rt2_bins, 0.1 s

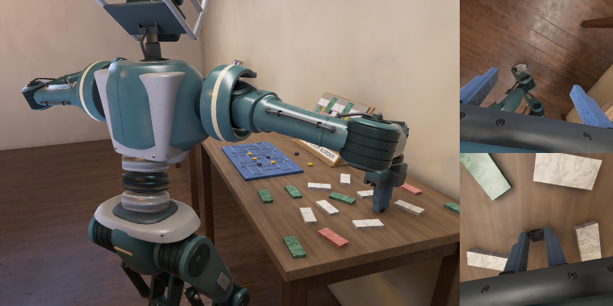R 262 -550 18, -1 0 -100, 86 -51 0, 24. L 293 411 151, 0 0 -100, 86 -50 0, 110. Base. Camera -614 -585 485, 81 47 -36, 49 -87 -3

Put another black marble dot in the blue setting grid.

0 128 128 128 128 128 128 255 128 128 128 128 128 128 0 128 128 128
